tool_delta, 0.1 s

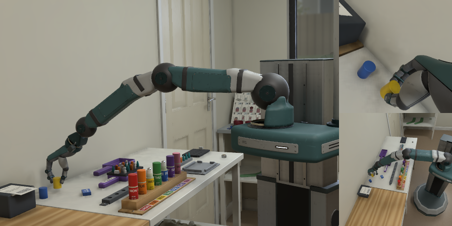R -433 439 1652, -7 100 2, -94 -7 35, 22, tips 14 28 124, 21 66 125, 4 64 124. Base. Camera 487, 0 12 99, 100 4 0

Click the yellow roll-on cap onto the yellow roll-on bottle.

R500496459500500500485t503519495i499485496m500495498 B500500500
